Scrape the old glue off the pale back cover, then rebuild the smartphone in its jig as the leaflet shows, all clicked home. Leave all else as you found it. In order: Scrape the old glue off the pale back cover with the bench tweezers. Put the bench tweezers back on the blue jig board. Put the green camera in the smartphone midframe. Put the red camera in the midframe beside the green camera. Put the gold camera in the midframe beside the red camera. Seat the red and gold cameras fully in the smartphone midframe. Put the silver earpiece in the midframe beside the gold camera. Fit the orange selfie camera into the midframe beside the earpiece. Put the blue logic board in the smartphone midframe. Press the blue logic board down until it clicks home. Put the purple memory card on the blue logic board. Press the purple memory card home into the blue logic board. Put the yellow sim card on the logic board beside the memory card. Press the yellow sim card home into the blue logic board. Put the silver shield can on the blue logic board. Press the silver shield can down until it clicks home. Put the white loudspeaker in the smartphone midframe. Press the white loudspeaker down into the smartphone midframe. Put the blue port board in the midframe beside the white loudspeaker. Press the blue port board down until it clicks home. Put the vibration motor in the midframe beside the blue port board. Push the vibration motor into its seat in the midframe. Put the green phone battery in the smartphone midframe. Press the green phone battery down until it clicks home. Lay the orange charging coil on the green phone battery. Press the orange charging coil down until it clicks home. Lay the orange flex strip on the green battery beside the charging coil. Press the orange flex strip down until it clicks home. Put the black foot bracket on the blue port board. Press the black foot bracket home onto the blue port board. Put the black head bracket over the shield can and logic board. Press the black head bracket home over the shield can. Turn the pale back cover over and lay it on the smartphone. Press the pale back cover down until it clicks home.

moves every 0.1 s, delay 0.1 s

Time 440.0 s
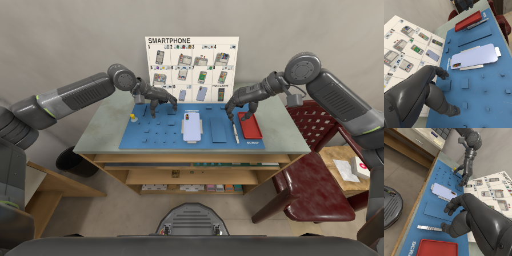C552 R541594333500600500403500526026t515527624i523568625m506567625r490540566l479539560e618572281 L468610356500600500413500450085t515503624i523402625m506403625r490460566l478461559e389563293 E500550

hold
hold
hold
hold
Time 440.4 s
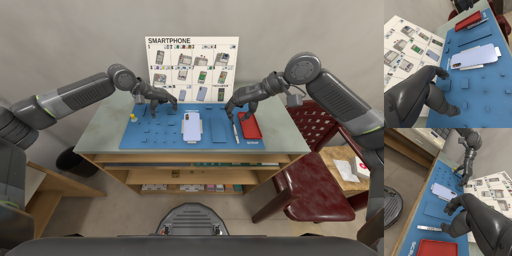C552 R541594333500600500403500526026t515527624i523568625m506567625r490540566l479539560e618572281 L468610356500600500413500450085t515503624i523402625m506403625r490460566l478461559e389563293 E500550

done
